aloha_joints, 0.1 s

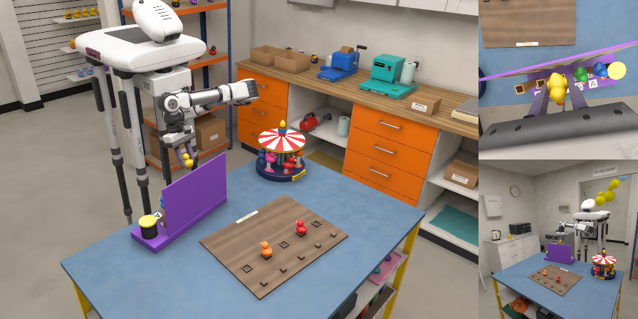R joints -33 110 68 128 -103 -99 -105, 569 -197 1116, 30 4 -95, 12 -99 0, 36. Torso joints 671. Base. Camera 1568 -889 1846, -62 59 -52, 70 72 0
[-0.574, 1.926, 1.185, 2.238, -1.795, -1.720, -1.836, 0.33, 0.671, 0.000, 0.000, 0.000]

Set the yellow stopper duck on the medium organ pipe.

[-0.558, 1.868, 1.297, 2.301, -1.692, -1.661, -1.889, 0.27, 0.671, 0.000, 0.000, 0.000]
